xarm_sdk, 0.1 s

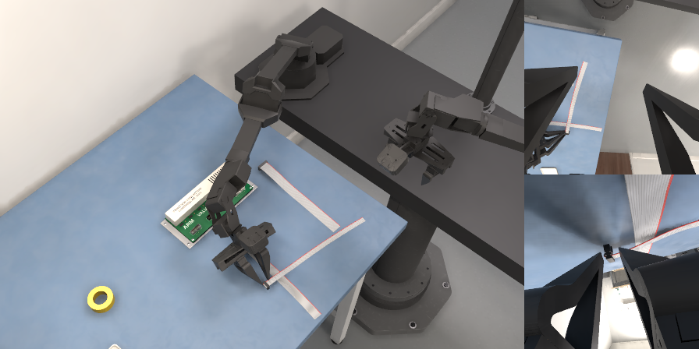R 625 -79 21, 9 72 -69, -99 14 2, 17. L 288 44 197, 2 4 -100, 9 99 4, 66. Camera 1034 296 1217, -42 -39 -82, -67 74 0
right.set_servo_cartesian([624.8, -79.2, 21.2, 178.1, 46.3, -99.7])
right.set_gripper_position(218)
left.set_servo_cartesian([288.0, 44.2, 197.1, 177.7, 0.7, 174.7])
left.set_gripper_position(850)

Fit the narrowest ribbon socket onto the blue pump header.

right.set_servo_cartesian([625.2, -82.4, 22.6, 178.0, 46.5, -99.4])
left.set_servo_cartesian([288.0, 44.2, 197.1, 177.6, 0.7, 174.7])
